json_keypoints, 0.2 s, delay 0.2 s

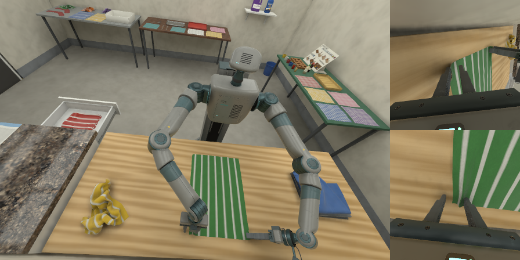R 783 -170 818, 21 0 -98, 1 100 0, 52. L 782 151 825, -1 -71 -70, 0 -70 71, 24. Base. Camera 856 -241 1752, -63 3 -77, -8 99 11
{"right": {"points": [757.7, -169.7, 935.6, 782.4, -205.8, 818.3, 782.9, -134.0, 818.3]}, "left": {"points": [782.8, 236.5, 909.8, 781.8, 135.9, 840.8, 782.0, 166.8, 809.7]}, "base": [0.0, 0.0, 0.000]}

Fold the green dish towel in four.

{"right": {"points": [757.9, -169.6, 951.3, 782.6, -205.7, 833.9, 783.2, -133.8, 833.9]}, "left": {"points": [782.5, 239.5, 917.6, 781.5, 139.0, 848.5, 781.7, 169.8, 817.5]}, "base": [-0.2, 0.0, 0.000]}
